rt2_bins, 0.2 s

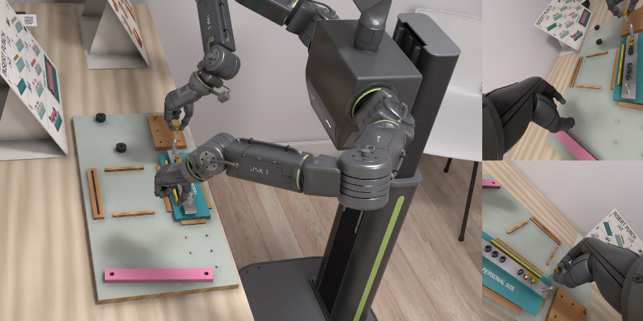R 468 -72 158, 0 -1 -100, 100 -1 0, 2, tips 13 28 105, 14 50 106, 5 37 59, -8 34 53, -18 33 48. L 536 199 173, 1 0 -100, -76 64 -1, 18, tips 12 -18 104, 13 -60 106, 6 -37 62, -9 -34 55, -18 -33 50. Base. Camera 827 1305 1208, -29 -73 -62, -96 26 14

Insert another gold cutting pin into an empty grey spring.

0 126 144 105 128 128 128 255 128 128 128 128 128 128 128 128 128 128 128 128 128 128 128 128 128 128 128 128 128 198 128 128 128 128 128 128 128 128 128 128 128 128 128 128 128 128 128 128
